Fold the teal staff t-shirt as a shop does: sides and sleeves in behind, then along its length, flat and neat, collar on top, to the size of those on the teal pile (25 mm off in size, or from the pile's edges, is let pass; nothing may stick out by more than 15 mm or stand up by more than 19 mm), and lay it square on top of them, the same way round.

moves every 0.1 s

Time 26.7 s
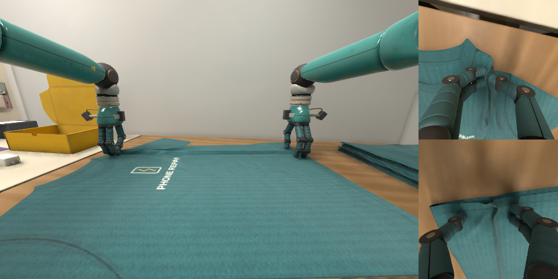C515 R569542371500600497494497400075t500454645i512546647m488546646e577475299 L418541367500600500499500600000t500508642i512491645m488492644e406472294 E500515

R500503500500500500500
hold
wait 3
Rt500502500i500497500m500497500
Rt500507500i500495500m500495500
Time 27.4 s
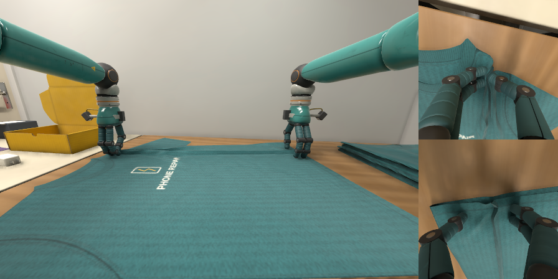C515 R569543371500600498493498400074t500454645i512545647m488545646e578475299 L418541367500600500499500600000t500508642i512491645m488492644e406472294 E500515

Rt500514499i500490499m500489500
Rt500518498i500487499m500487499
R500503499t500518498i500486499m500486499
Ri500489499m500489499
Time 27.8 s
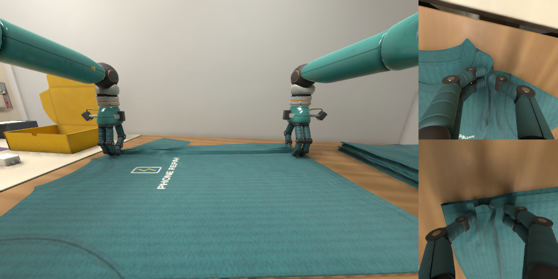C515 R569543371500600498493498400044t500472644i512533646m488532646e578476299 L418541367500600500499500600000t500508642i512491645m488492644e406472294 E500515

Rt500506500
Rt500499501i500498500m500499500
Rt500492502i500504501m500505501
Rt500488502i500507501m500509501
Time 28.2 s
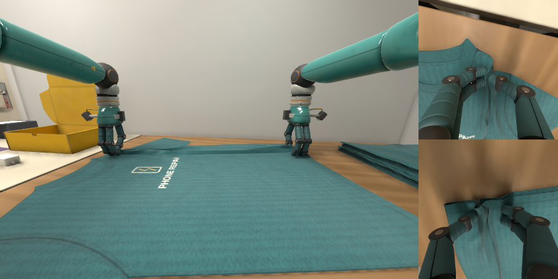C515 R569543371500600498493498400041t500472644i512531646m488530646e577476299 L418541367500600500499500600000t500508642i512491645m488492644e406472294 E500515

Rt500487502i500508501m500509501
Rt500488501i500507501m500507501
Rt500490500
Rt500492500i500503500m500501500
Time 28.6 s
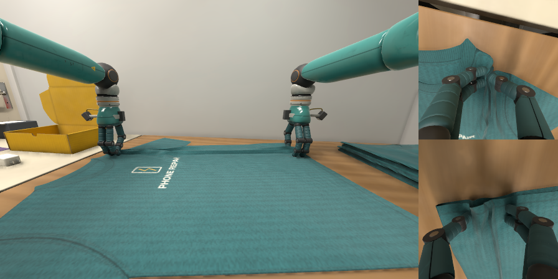C515 R569543371500600498493498400060t500461645i512538647m488537647e578475299 L418541367500600500499500600000t500508642i512491645m488492644e406472294 E500515

Rt500500501i500498500m500497500
Rt500509500i500494499m500494499
Rt500520497i500486498m500487498
Rt500529493i500480496m500481496
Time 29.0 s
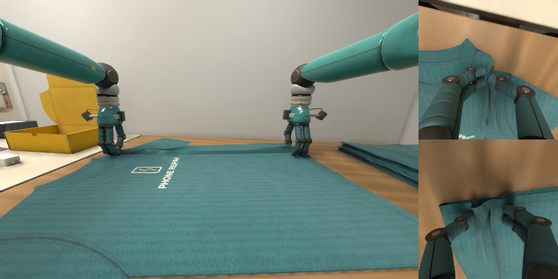C515 R570543371500600498493498400041t500471644i512530646m488529646e578475299 L418541367500600500499500600000t500508642i512491645m488492644e406472294 E500515

Rt500525493i500481496m500482496
Rt500513497i500487498m500487498
Rt500502501i500494500m500494500
Rt500497504i500499502m500499502
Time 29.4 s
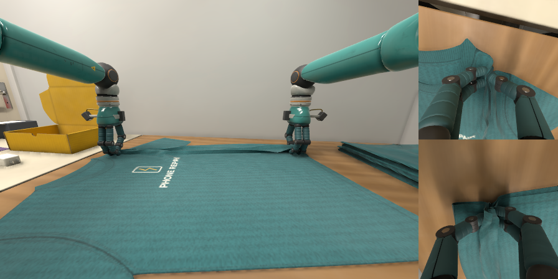C515 R570543371500600497494497400010t500488640i512516644m488515643e577476299 L418541367500600500499500600000t500508642i512491645m488492644e406472294 E500515

Rt500495504i500501502m500501502
Rt500491503i500506502m500506502
Rt500487503i500510502m500511502
Rt500486503i500511502m500512502
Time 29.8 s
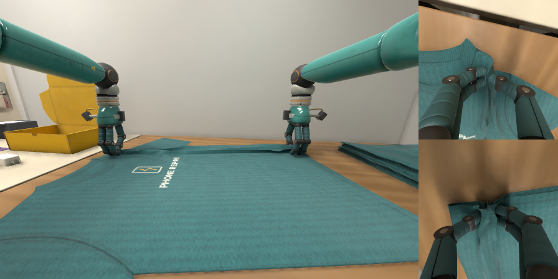C515 R569543371500600498494498400024t500480644i512521646m488521646e577476299 L418541367500600500499500600000t500508642i512491645m488492644e406472294 E500515

Rt500487502i500510501m500511501
Rt500489502i500508501m500508501
Rt500491501i500506500m500506500
Rt500493501i500505500
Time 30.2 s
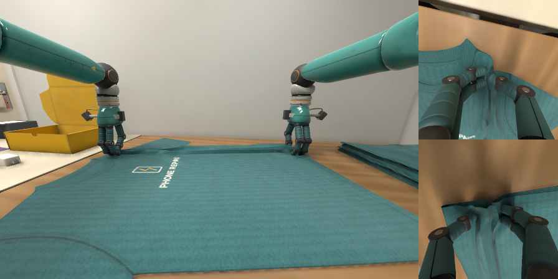C515 R569543371500600498494498400042t500470645i512530646m488530646e578475299 L418541367500600500499500600000t500508642i512491645m488492644e406472294 E500515

Rt500494501m500503501
Rt500501500i500498500m500499500
Rt500509498i500492499m500493499
Rt500516496i500487497m500487497
Rt500518495i500486497m500486497
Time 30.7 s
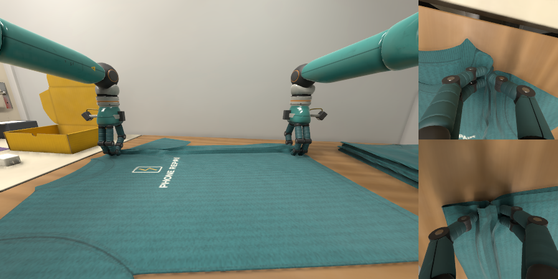C515 R570543371500600498494498400032t500476644i512525645m488526646e577476299 L418541367500600500499500600000t500508642i512491645m488492644e406472294 E500515

Rt500511497i500491498m500491498
Rt500503500i500496500m500496500
Rt500498502i500499501
Rt500496503i500501502m500501502
Rm500502502
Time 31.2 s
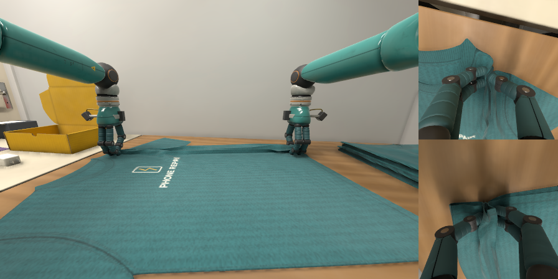C515 R569543371500600497494497400016t500484642i512517645m488517645e577476299 L418541367500600500499500600000t500508642i512491645m488492644e406472294 E500515

Rt500497502
Ri500501501
hold
Rt500496502i500502501m500502501
Rt500494502i500505501m500505501
Rt500492502i500506501m500506501
Rt500492502i500506501m500506501
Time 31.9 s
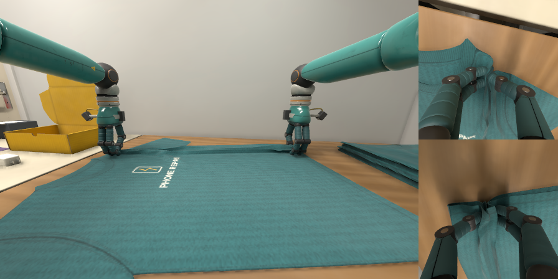C515 R569543371500600498494498400023t500481645i512521646m488521646e577476299 L418541367500600500499500600000t500508642i512491645m488492644e406472294 E500515

Rt500492501i500505500m500505500
Rt500492501i500504500m500504500
Rt500493501i500504500
Rt500500501i500498501m500498501
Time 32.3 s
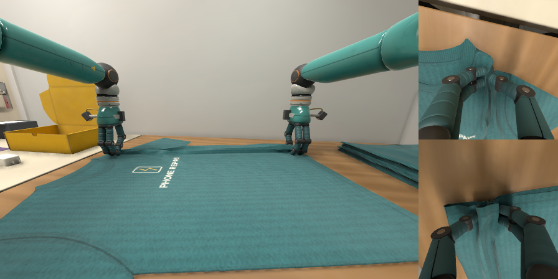C515 R569543371500600498494498400033t500475645i512525646m488525646e577475299 L418541367500600500499500600000t500508642i512491645m488492644e406472294 E500515

Rt500507498i500494499m500494499
Rt500518494i500486496m500486496
Rt500527489i500479493m500480493
Rt500519493i500485495m500485495
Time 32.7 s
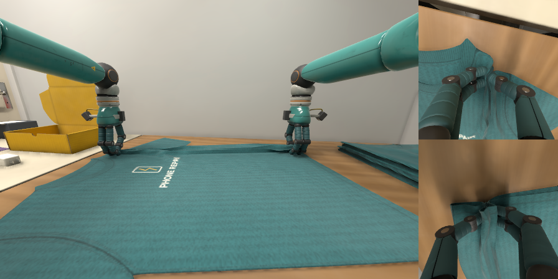C515 R570543371500600497494497400006t500490640i512514643m488514643e577476299 L418541367500600500499500600000t500508642i512491645m488492644e406472294 E500515

Rt500507499i500493499m500493499
Rt500501501m500497500
Rt500499502i500498501m500499501
Rt500505499i500494499m500494499
hold
Rt500513494i500487495m500488495
Rt500518490i500483493m500484493
Rt500518490m500483493
Rt500518489i500483492
